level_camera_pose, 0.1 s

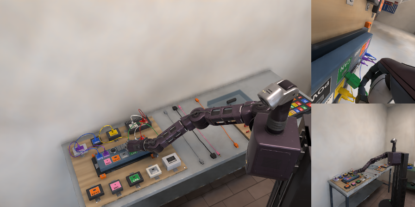R -214 1216 1069, -41 40 82, -89 3 -46, 0, tips 14 31 91, 16 44 92, 6 38 52, -8 36 47, -18 35 43. Base. Camera 1311, -4 65 75, 100 6 0
R447804517459540582411503454000t500500500i500500500m500500500r500500500l500500500 B500500500

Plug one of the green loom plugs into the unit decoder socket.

R447805517459540582411502454000t501507496i501493495r500499500
